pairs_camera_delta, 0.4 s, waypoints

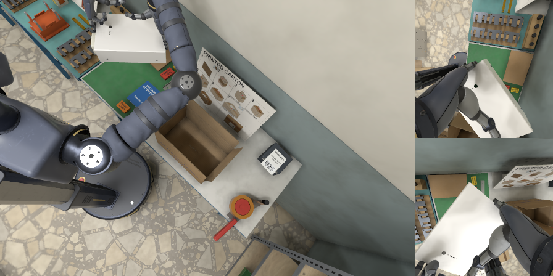R -238 -408 846, -81 24 54, 59 19 79, 96, tips 15 -36 106, 20 145 95, 1 149 105, -19 143 100, -31 126 82. L -352 -463 850, 62 14 77, 78 -23 -58, 96, tips 15 36 106, 27 -141 100, 5 -147 107, -14 -141 101, -17 -33 73. Base. Camera 1969, 13 -28 -95

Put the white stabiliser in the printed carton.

R: position x=-24 y=-1 z=-11 rotation rx=+1.4 ry=-3.6 rz=-1.0 thumb thumb_x=+1 thumb_y=+0 thumb_z=+0 index index_x=+6 index_y=-9 index_z=+10 middle middle_x=+2 middle_y=-20 middle_z=+15 ring ring_x=+3 ring_y=-18 ring_z=+15 little little_x=+1 little_y=-1 little_z=+1 | L: position x=+21 y=+7 z=-10 rotation rx=-0.5 ry=+3.4 rz=-2.2 thumb thumb_x=+0 thumb_y=+0 thumb_z=+0 index index_x=-2 index_y=+17 index_z=+14 middle middle_x=-5 middle_y=+17 middle_z=+12 ring ring_x=-5 ring_y=+17 ring_z=+13 little little_x=+0 little_y=+0 little_z=+0 | base forward=+0 left=+0 turn_left=-12.7
